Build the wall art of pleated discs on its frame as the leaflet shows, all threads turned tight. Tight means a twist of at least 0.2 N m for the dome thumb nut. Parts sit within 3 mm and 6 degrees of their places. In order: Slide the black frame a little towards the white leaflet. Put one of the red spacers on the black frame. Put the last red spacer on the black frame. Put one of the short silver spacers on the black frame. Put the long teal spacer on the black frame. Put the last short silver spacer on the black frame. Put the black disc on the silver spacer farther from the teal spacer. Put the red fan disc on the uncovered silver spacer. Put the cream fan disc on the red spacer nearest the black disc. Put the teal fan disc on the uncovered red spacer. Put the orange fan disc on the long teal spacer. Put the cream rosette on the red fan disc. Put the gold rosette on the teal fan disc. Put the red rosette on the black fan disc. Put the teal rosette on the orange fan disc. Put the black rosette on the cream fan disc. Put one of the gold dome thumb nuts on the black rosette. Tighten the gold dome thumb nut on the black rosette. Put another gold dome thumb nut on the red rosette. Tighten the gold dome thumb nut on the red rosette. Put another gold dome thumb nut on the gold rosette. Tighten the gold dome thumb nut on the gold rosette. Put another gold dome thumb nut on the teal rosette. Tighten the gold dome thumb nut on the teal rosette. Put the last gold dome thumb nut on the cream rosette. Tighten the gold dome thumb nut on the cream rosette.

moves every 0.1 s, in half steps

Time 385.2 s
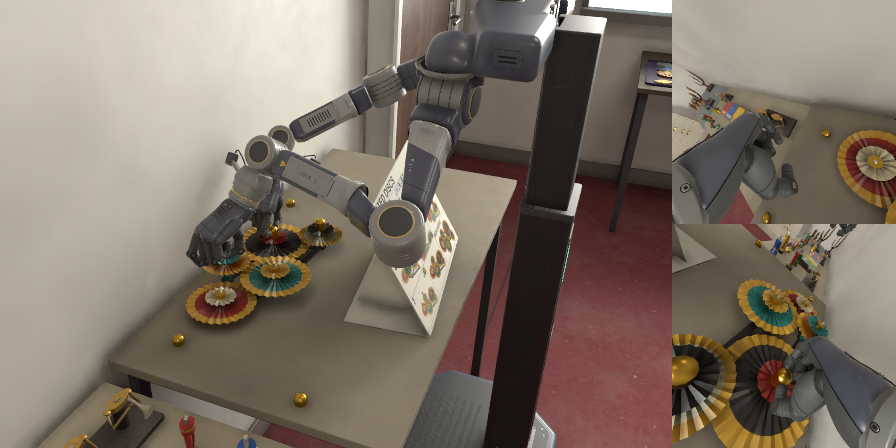C530 R459725620501600500463500407013t517527607i517566608m507543574r490540566l478539559e533646671 L442687528501600500584499555019t516477607i517429608m506457574r490460566l479461559e525650494

R503498501500506500500t500506497i501494496
R503498501500510500500m500500497r500500497l501501497e501494509
R502496503501532502500t501507498i501493498m500500497r500500497e506490532
R502496503501556502500m500500497r500500497l500500498e508478545
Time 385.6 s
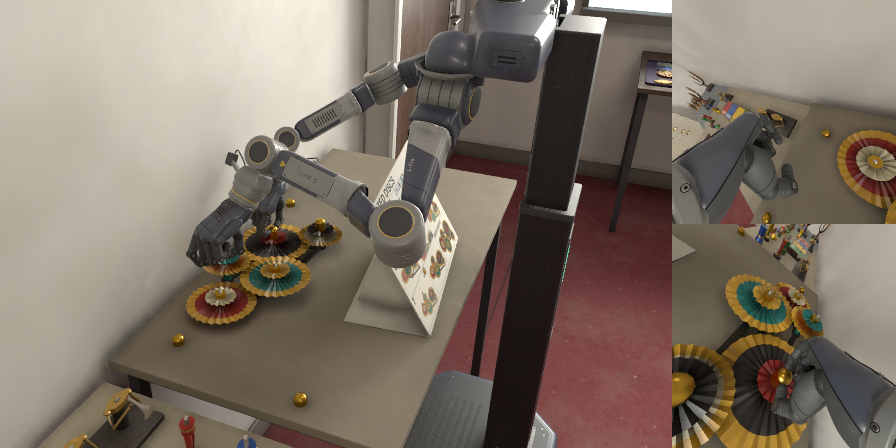C530 R459725620501600501452501412011t517528606i518565607m507543570r490540562l479540556e534645675 L442687528501600500584499555019t516477607i517429608m506457574r490460566l479461559e525650494

R504496502498560501500t501508498m500500497r500500497l500500498
R504498502498552501500t501508497i501493497m500500497r500500497l500500498e489456519
R503498501500546500500
R503498501499544498500m500500497r500501497l500501498e478454493
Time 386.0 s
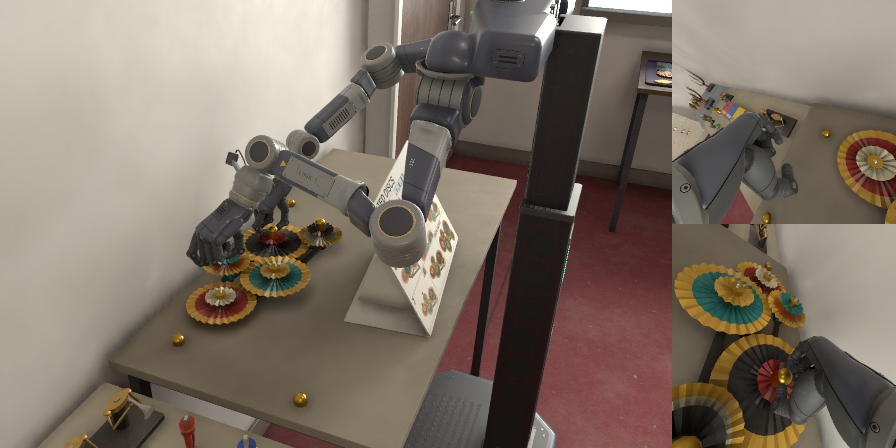C530 R459725620500600501419501441011t517528606i518565607m507544566r490540559l479540553e531636681 L442687528501600500584499555019t516477607i517429608m506457574r490460566l479461559e525650494

R504498499499542498500e491484494
R504498499499542498500
R504498499500550500500m500501498r499501499l500501499
R504498499500560500500
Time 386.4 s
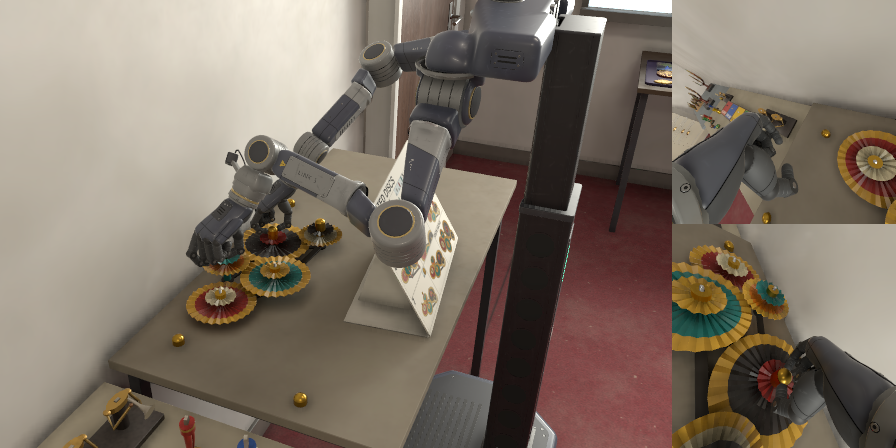C530 R460725621501600501404501473011t517528606i518565607m507544563r490541557l478541552e530634679 L442687528501600500584499555019t516477607i517429608m506457574r490460566l479461559e525650494

R503498501498572501500
R503498501500588500500r500502499e495534453
R503498501500600500500
R503498501500604500500e480520408
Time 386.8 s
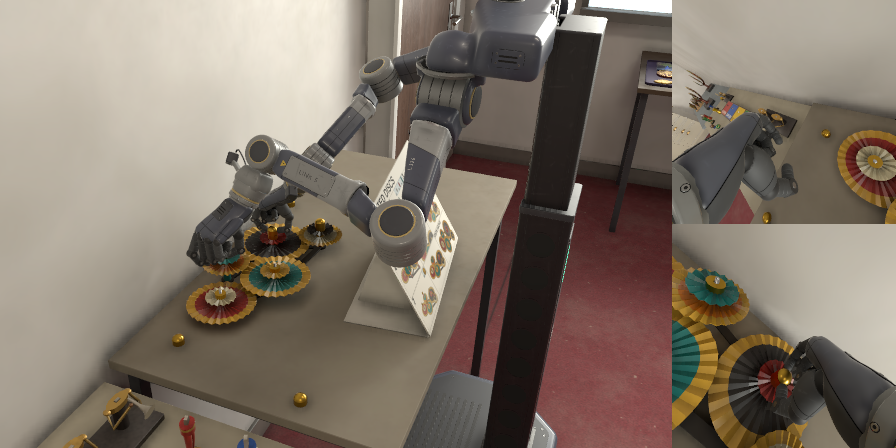C530 R460725620500600499408501539011t516528607i518565607m507545563r490543556l478542551e530642671 L442687528501600500584500555019t516477607i517429608m506457574r490460566l479461559e525650494

R503498501502604499500
R503498501502598499500
R506498501502590499500
R507498500502560499500
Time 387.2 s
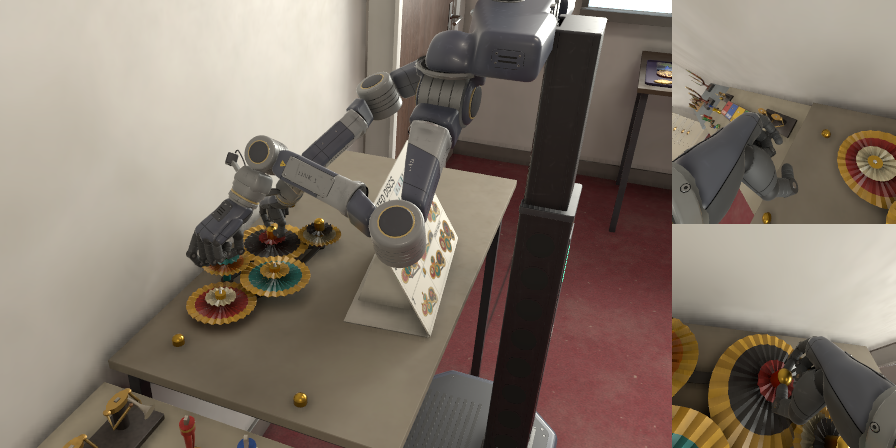C530 R460725620500600500453500588011t516528607i517565608m507545563r490543556l478542551e527644648 L442687527501600500584499555019t516477607i517429608m506457574r490460566l479461559e525650494

hold
hold
hold
hold
